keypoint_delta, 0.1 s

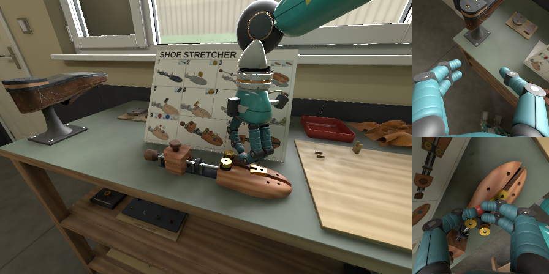R 84 201 292, 1 100 0, 39 0 -92, 5, tips 0 -14 130, 12 9 132, -12 8 132. L -395 -5 263, -23 79 58, 93 0 37, 69, tips 0 44 145, 12 -43 147, -12 -43 147. Base. Head -7 28. Camera 254, 0 46 89, 100 0 0

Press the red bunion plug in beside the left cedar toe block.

R500503500502501495498501505t500507497i500494497m500494497 L500500500505500502496500498t500500500i500500500m500500500 B500500500 E500500
